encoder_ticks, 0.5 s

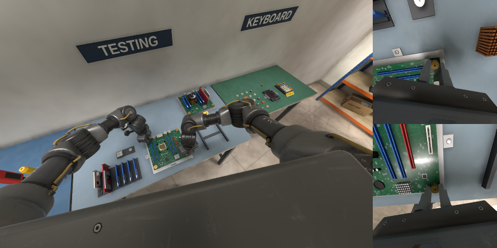R joints 57 11 -102 87 -69 -31 -36, 391 -82 44, 0 0 -100, 33 -94 0, 19. L joints 53 15 -73 56 -72 -32 20, 535 170 44, 0 0 -100, 98 -19 0, 19. Torso joints 930. Base. Camera 119 -15 813, 53 -11 -84, -20 -98 0
2701,2178,883,3043,1266,1696,1640,19,2646,2216,1215,2683,1230,1684,2271,19,930,0,0,2048

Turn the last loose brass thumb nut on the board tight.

2655,2188,959,3035,1224,1649,2383,12,2731,2218,994,2713,1305,1839,1591,12,931,0,0,2048
